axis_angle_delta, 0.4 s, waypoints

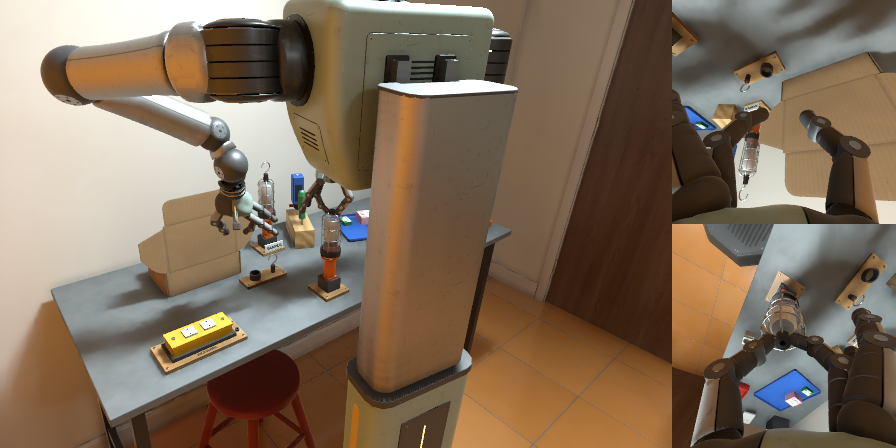R 394 -110 1019, -1 -1 -100, 72 70 -1, 15, tips 0 -19 144, 23 78 146, 0 14 145, -23 78 145. L 459 143 977, 40 -13 -91, 33 94 0, 34, tips 0 27 145, 23 -103 129, 0 -25 147, -23 -102 129. Camera -589 459 1518, 77 -46 -43, -49 -87 5

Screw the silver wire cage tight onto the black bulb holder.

right position: -0.1 0.0 1.4; rotation: 0.00 0.16 -0.99 0.6; gripper: 2.0; thumb: 0.0 -0.3 0.0; index: 0.0 0.8 -0.5; middle: 0.0 0.4 0.1; ring: 0.0 0.7 -0.4
left position: 0.0 0.0 0.0; rotation: 0.98 0.19 -0.05 0.1; gripper: 3.4; thumb: 0.0 0.0 0.0; index: 0.0 0.0 0.0; middle: 0.0 0.0 0.0; ring: 0.0 -0.1 0.0
